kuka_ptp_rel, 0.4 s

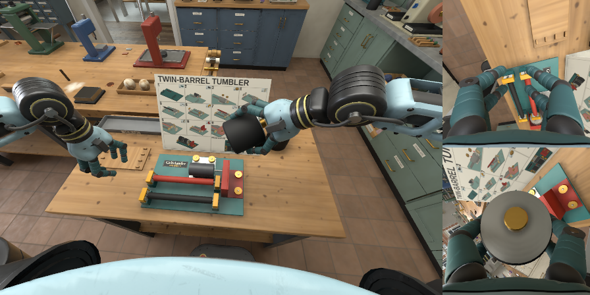R joints 112 60 -101 134 -85 45 30, 406 -40 270, 30 62 -72, -58 -49 -65, 81, tips 19 -49 132, 19 49 132, -19 48 132, -19 -49 132. L joints 70 94 -67 134 -87 91 25, 334 338 175, 0 0 -100, 96 -27 0, 30, tips 19 23 131, 19 -23 131, -19 -23 131, -19 23 131. Torso joints 771. Base. Camera 126 6 581, 58 4 -81, 8 -100 0

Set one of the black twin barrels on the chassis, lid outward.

R: PTP_REL {A1 -4.95, A2 -13.66, A3 -1.61, A4 2.35, A5 -18.96, A6 -4.95, A7 44.08}
R: GRIP(66.8)
L: PTP_REL {A1 0.00, A2 -0.10, A3 0.00, A4 -0.02, A5 -0.03, A6 0.04, A7 0.07}
